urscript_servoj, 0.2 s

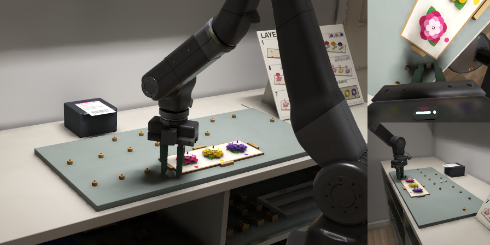R joints 17 35 97 0 48 72, 465 -191 36, 0 0 -100, -100 -2 0, 26. Torso joints 377. Base. Camera 119 992 597, 25 -91 -34, -96 -28 5
servoj([0.2940, 0.6148, 1.6858, -0.0038, 0.8429, 1.2596])
rq_move(194)
set_torso([0.377])
set_base([0.000, 0.000, 0.0000])

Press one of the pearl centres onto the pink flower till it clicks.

servoj([0.2944, 0.6206, 1.6904, -0.0038, 0.8321, 1.2589])
